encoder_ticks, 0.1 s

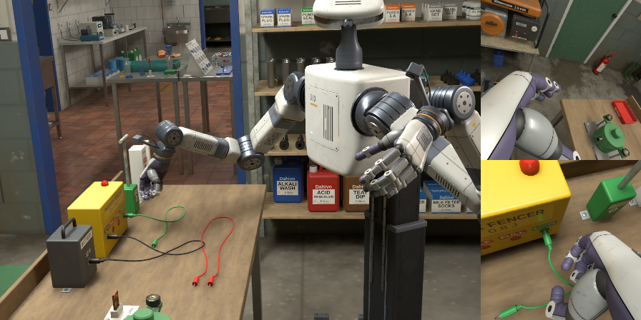R joints 17 41 -4 104 33 -97 91, 536 -386 110, 18 47 -86, 30 -86 -41, 13, tips 17 27 107, 17 67 108, 7 43 74, -10 40 66, -22 40 59. L joints -33 48 90 136 79 -87 85, 326 492 426, 73 -44 -52, -46 -88 11, 96, tips 15 12 123, 21 -106 124, 4 -106 125, -13 -107 122, -28 -104 102. Torso joints 788. Base. Camera 949 1422 782, -36 -89 -29, -92 38 -4
2238,2513,2002,3233,2420,940,3079,13,17,27,107,17,67,108,7,43,74,-10,40,66,-22,40,59,1676,2590,3068,3597,2950,1056,3016,96,15,12,123,21,-106,124,4,-106,125,-13,-107,122,-28,-104,102,788,0,0,2048

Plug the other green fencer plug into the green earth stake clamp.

2212,2534,1960,3279,2404,1026,2974,13,17,27,107,17,67,108,7,43,74,-10,40,65,-21,40,59,1676,2590,3068,3597,2951,1056,3016,96,15,12,123,21,-106,124,4,-106,125,-13,-107,122,-28,-104,102,788,0,0,2048
